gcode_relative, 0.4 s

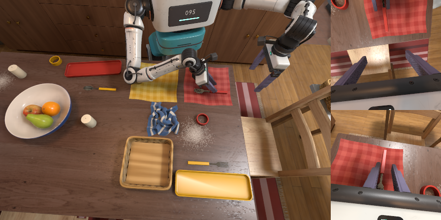R 421 89 68, 19 61 -77, 95 -30 1, 34. L 477 241 174, 0 0 -100, -96 29 0, 118. Base. Camera 806 -286 754, -41 12 -90, 24 97 2

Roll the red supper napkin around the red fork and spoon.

T1 G91 G1 X20.6 Y-29.4 Z18.1 A-11.1 B3.5 C-0.3 S32.5
T2 G91 G1 X18.2 Y-28.5 Z-12.2 A0.0 B0.0 C0.0 S84.3
